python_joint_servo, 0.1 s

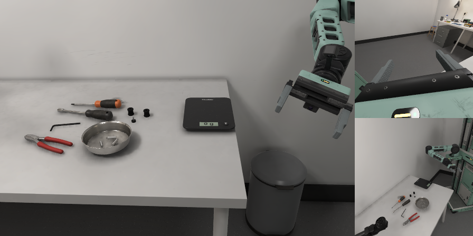R joints 20 87 71 143 -18 -17 83, 378 281 211, -28 94 -21, 91 33 26, 110. Torso joints 661. Camera 145 819 532, 67 -55 -51, -65 -76 -4
arm.servo_j([0.356, 1.518, 1.234, 2.497, -0.311, -0.297, 1.440])
arm.gripper.move(0.110)
torso.move(0.661)

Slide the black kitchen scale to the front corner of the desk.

arm.servo_j([0.377, 1.517, 1.245, 2.476, -0.302, -0.269, 1.449])
